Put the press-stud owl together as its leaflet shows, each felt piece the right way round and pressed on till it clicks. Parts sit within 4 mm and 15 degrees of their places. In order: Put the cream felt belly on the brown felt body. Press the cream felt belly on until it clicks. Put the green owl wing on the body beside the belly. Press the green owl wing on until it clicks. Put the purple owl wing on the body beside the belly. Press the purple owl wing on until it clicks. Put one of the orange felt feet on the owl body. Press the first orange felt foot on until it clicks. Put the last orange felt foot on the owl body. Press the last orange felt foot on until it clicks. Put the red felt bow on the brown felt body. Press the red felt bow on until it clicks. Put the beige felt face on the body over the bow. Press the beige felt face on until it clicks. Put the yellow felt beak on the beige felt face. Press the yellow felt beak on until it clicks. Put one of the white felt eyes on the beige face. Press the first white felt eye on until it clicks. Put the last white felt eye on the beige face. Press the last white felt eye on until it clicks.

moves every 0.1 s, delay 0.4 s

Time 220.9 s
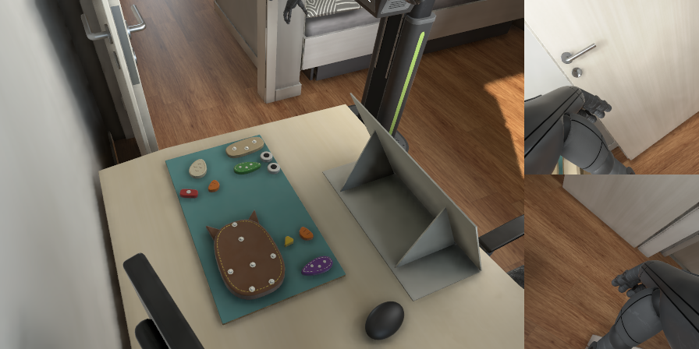C548 R541718704527596508410528467081t513490603i518589604m503590605r489590602l476588586e599621735 L514627559479593530594511532081t513510603i518411604m503410605r489410602l476412586e596585498

L527488410514495536500e583552492
L545499411503496531500e591536504
L561510420492499523500
L573521435482503513500
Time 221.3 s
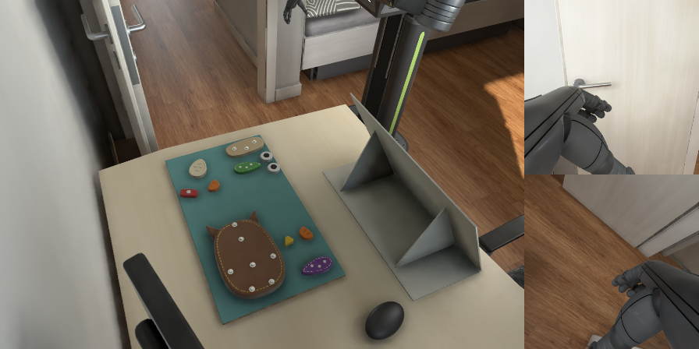C548 R541718704527596508410528467081t513490603i518589604m503590605r489590602l476588586e599621735 L506617545447562558585533541081t513510603i518411604m503410605r489410602l476412586e607607487

L579531451474507502500e583478532
L582540467468512489500e573456538
R500500500 L583547480465516477500e559442541
L580550488467518467500e542434541
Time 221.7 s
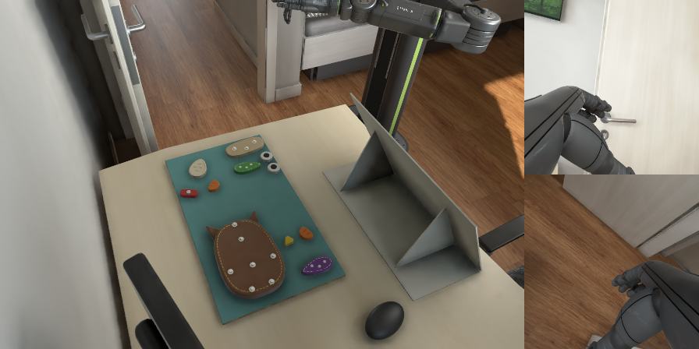C548 R541718703527596508410528467081t513490603i518589604m503590605r489590602l476588586e599621735 L519616518429540558569557546081t513510603i518411604m503410605r489410602l476412586e634621487

L577546491470518462500e525431539
L572540492473516459500e512434536
L566532492477514460500e502440532
L557523492481511463500e495450526
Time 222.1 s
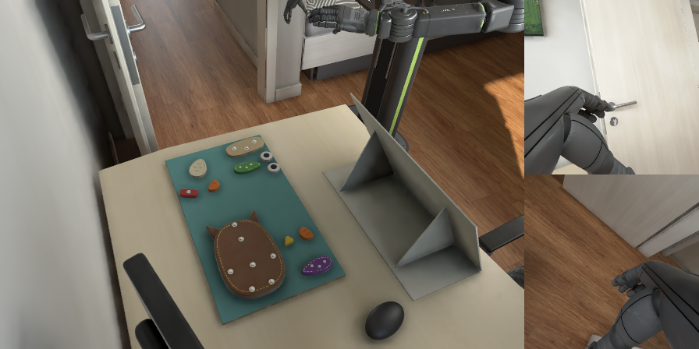C548 R541718703527596508410528467081t513490603i518589604m503590605r489590602l476588586e599621735 L544628507439562549577561519081t513510603i518411604m503410605r489410602l476412586e659612498

L545515492486509470500e492460520
L531509493490506478500e492471514
L518505496
hold
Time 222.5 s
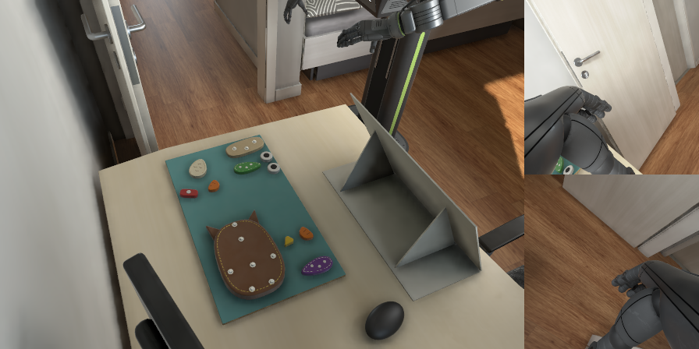C548 R541718703527596508410528467081t513490603i518589604m503590605r489590602l476588586e599621735 L567642504479592534596525491081t513510603i518411604m503410605r489410602l476412586e665592509

L504500499
hold
hold
L500500500
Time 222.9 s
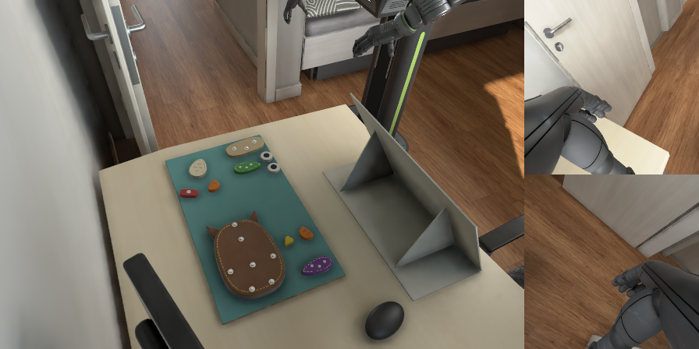C548 R541718703527596508410528467081t513490603i518589604m503590605r489590602l476588586e599621735 L578645502502597525599502484081t513510603i518411604m503410605r489410602l476412586e663582515

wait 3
L499501500
hold
hold
L499500500
hold
hold
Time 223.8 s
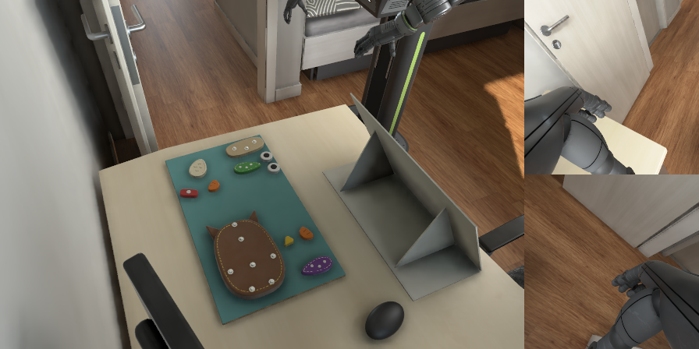C548 R541718703527596508410528467081t513490603i518589604m503590605r489590602l476588586e599621735 L579645502504597524599501484081t513510603i518411604m503410605r489410602l476412586e663581515

hold
Lr500503501
Li501500500m501500500r500520500l501510505
Li502500500r501549484l504536503
Lm502500500r502551462l506553484
Lr502532455l505543462
Ll502519464
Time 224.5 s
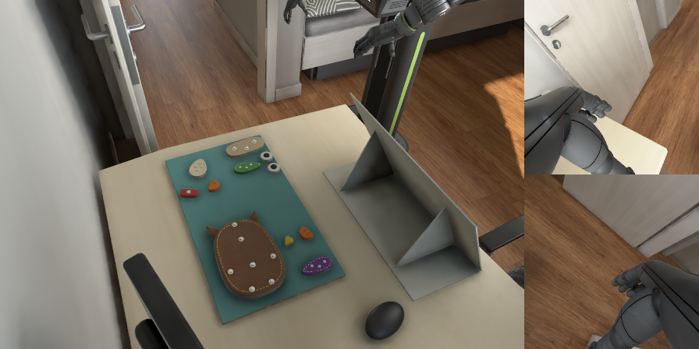C548 R541718703527596508410528467081t513490603i518589604m503590605r489590602l476588586e599621735 L578646502504597524599501484081t513510603i518411604m503410605r490412603l476412586e663581515

Ll500501480
Lr500500496
Ll500499497 B501500500
B505500500
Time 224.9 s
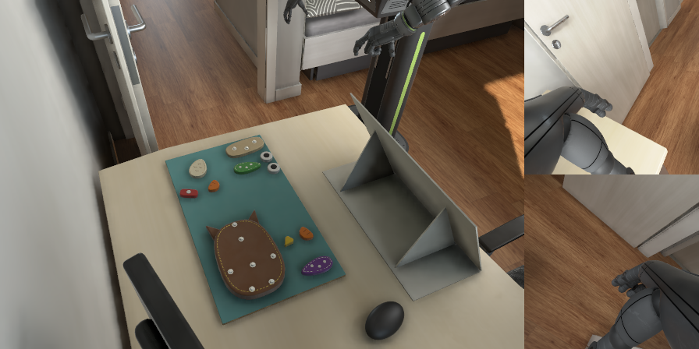C548 R541718703527596508410528467081t513490603i518589604m503590605r489590602l476588586e599621735 L578646502504597524599501484081t513510603i520411604m505410605r491466562l482468563e663581515

B511501500
L498500500500500499500 B519501500
B527501500
B533502501
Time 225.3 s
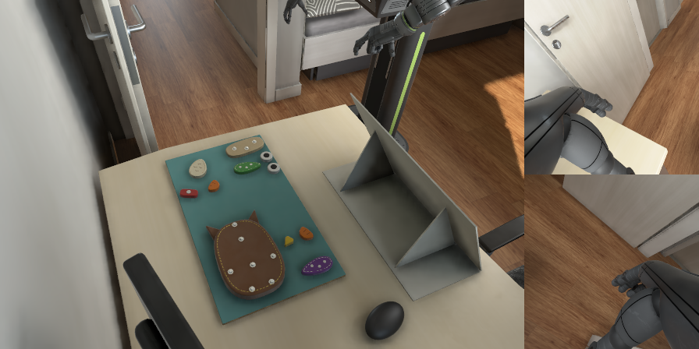C548 R541718703527596508410528467081t513490603i518589604m503590605r489590602l476588586e599621735 L578645502503597524599501484081t513511603i520411604m505410605r492466555l482467551e663581515

B539502501
B546502500
B551503500
B556504501
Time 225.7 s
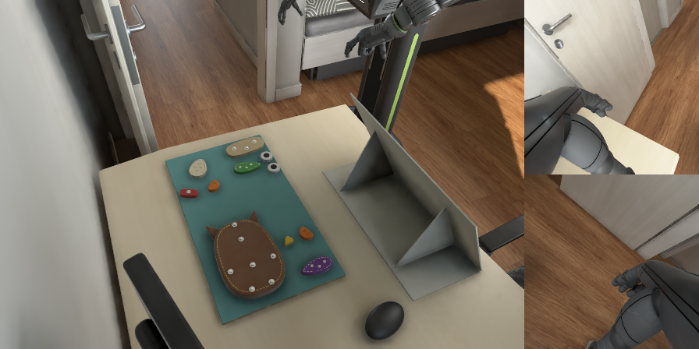C548 R532718700527596508410528467081t513490603i518589604m503590605r489590602l476588586e592621732 L570645498504597524599500484081t513511603i520411604m505410605r492466555l482467551e655581512

B561503501
B564503501
B567504501
B569504501
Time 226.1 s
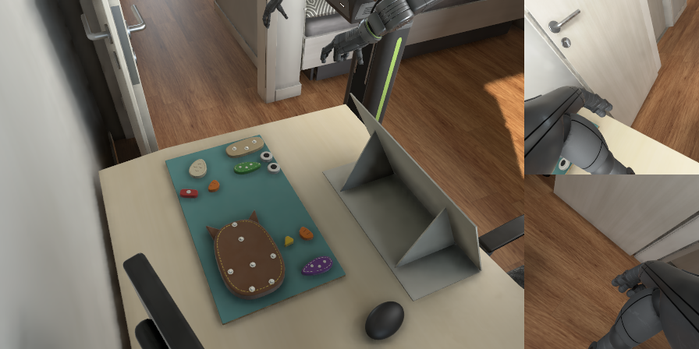C548 R513718691527596508410528467081t513490603i518589604m503590605r489590602l476588586e574621724 L551645490504597524599500484081t513511603i520411604m505410605r492466555l482467551e638581504

B571503500
B572504500
B572504501
B571504501
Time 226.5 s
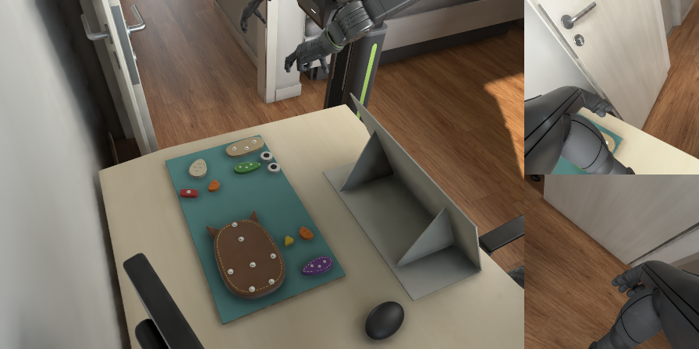C548 R487718679527596508410528466081t513490603i518589604m503590605r489590602l476588586e548621713 L525645479504597524599500484081t513511603i520411604m505410605r492466555l482467551e613581493

B569504501
L501500500 B567504501
B564503501
B560503501
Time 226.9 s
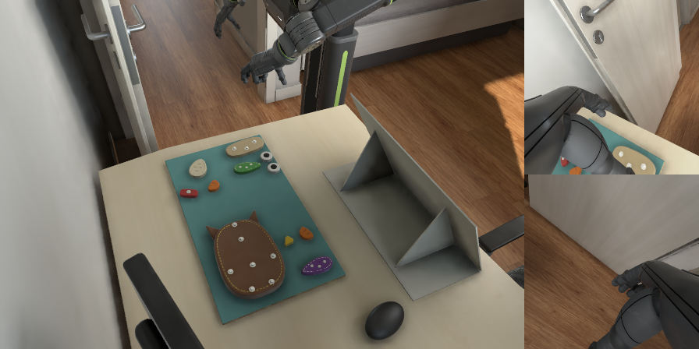C548 R457718667527596508410528466081t513490603i518589604m503590605r489590602l476588586e519621700 L496645466504597524599500484081t513511603i520411604m505410605r492466555l482467551e584581480

B555503500
B550503500
B545502501
B539502501
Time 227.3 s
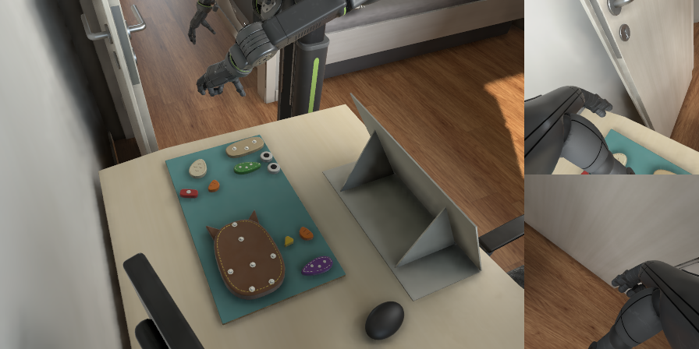C548 R434718656527596508410528466081t513490603i518589604m503590605r489590602l476588586e492621688 L473646455504597524599500484081t513511603i520411604m505410605r492466555l482467551e558581469

B533502500
B526501500
B518501500
B511501500
